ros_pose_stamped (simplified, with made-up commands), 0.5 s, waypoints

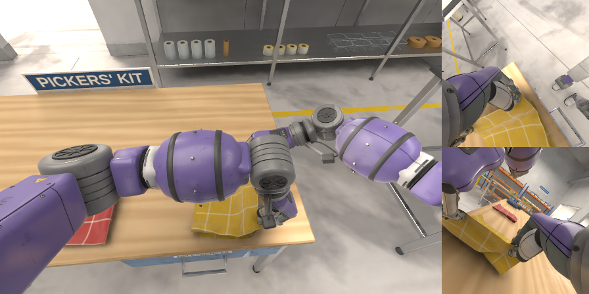R 442 -117 890, 1 41 -91, 2 91 41, 0, tips 16 34 124, 21 48 125, 4 48 124, -12 47 122. L 282 -114 889, 0 41 -91, 2 91 41, 0, tips 18 -48 120, 23 -60 127, 4 -53 125, -13 -49 122. Base. Head -5 52. Camera 124 -6 1383, 61 -5 -79, -9 -100 0
right_pose: {position: {x: 0.4417, y: -0.1166, z: 0.8895}, orientation: {x: 0.010, y: 0.978, z: 0.209, w: 0.004}}
right_gripper: {position: 0.0000}
right_thumb: {thumb_x: 0.0158, thumb_y: 0.0339, thumb_z: 0.1242}
right_index: {index_x: 0.0210, index_y: 0.0483, index_z: 0.1250}
right_middle: {middle_x: 0.0035, middle_y: 0.0481, middle_z: 0.1243}
right_ring: {ring_x: -0.0123, ring_y: 0.0466, ring_z: 0.1215}
left_pose: {position: {x: 0.2818, y: -0.1141, z: 0.8888}, orientation: {x: 0.009, y: 0.978, z: 0.210, w: 0.000}}
left_gripper: {position: 0.0000}
left_thumb: {thumb_x: 0.0184, thumb_y: -0.0484, thumb_z: 0.1205}
left_index: {index_x: 0.0234, index_y: -0.0601, index_z: 0.1267}
left_middle: {middle_x: 0.0044, middle_y: -0.0533, middle_z: 0.1250}
left_ring: {ring_x: -0.0127, ring_y: -0.0491, ring_z: 0.1217}
base: {forward: 0.0000, left: 0.0000, turn_left: 0.000}
head: {pan: -0.086, tilt: 0.908}

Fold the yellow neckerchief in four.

right_pose: {position: {x: 0.4414, y: -0.1533, z: 0.8459}, orientation: {x: 0.010, y: 0.970, z: 0.243, w: 0.002}}
right_thumb: {thumb_x: 0.0209, thumb_y: 0.0740, thumb_z: 0.1033}
right_index: {index_x: 0.0179, index_y: 0.0249, index_z: 0.1121}
right_middle: {middle_x: 0.0052, middle_y: 0.0377, middle_z: 0.1183}
right_ring: {ring_x: -0.0122, ring_y: 0.0473, ring_z: 0.1216}
left_pose: {position: {x: 0.2814, y: -0.1515, z: 0.8460}, orientation: {x: 0.008, y: 0.970, z: 0.242, w: 0.005}}
left_thumb: {thumb_x: 0.0203, thumb_y: -0.0742, thumb_z: 0.1043}
left_index: {index_x: 0.0189, index_y: -0.0320, index_z: 0.1135}
left_middle: {middle_x: 0.0047, middle_y: -0.0429, middle_z: 0.1197}
left_ring: {ring_x: -0.0125, ring_y: -0.0487, ring_z: 0.1221}
base: {forward: 0.0000, left: 0.0001, turn_left: 0.000}
head: {pan: -0.089, tilt: 0.906}
